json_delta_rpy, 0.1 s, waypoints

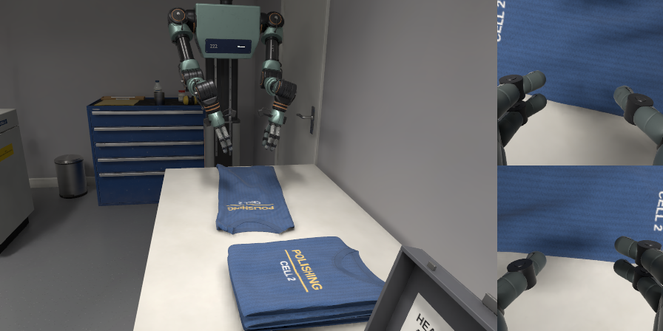R 580 -87 188, 5 31 -95, 100 -1 5, 62, tips 0 -40 146, 12 39 146, -12 39 146. L 581 85 189, 5 -31 -95, -100 0 -5, 62, tips 0 40 145, 12 -39 146, -12 -39 146. Base. Camera 1965 -310 559, -93 21 -31, 22 98 2

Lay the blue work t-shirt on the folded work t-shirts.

{"right": {"position": {"x": -0.3, "y": -0.4, "z": 0.4}, "rotation": {"roll": 0.2, "pitch": 0.2, "yaw": -0.7}, "thumb": {"thumb_x": 0.0, "thumb_y": -0.6, "thumb_z": -0.8}, "index": {"index_x": 0.0, "index_y": 0.3, "index_z": 0.0}, "middle": {"middle_x": 0.0, "middle_y": 0.4, "middle_z": 0.0}}, "left": {"position": {"x": -1.0, "y": -0.4, "z": 0.4}, "rotation": {"roll": -0.4, "pitch": 0.1, "yaw": 0.7}, "thumb": {"thumb_x": 0.0, "thumb_y": 0.2, "thumb_z": 0.0}, "index": {"index_x": 0.0, "index_y": -0.8, "index_z": 0.0}, "middle": {"middle_x": 0.0, "middle_y": -0.4, "middle_z": 0.0}}, "base": {"forward": 14.6, "left": 19.2, "turn_left": -1.9}}
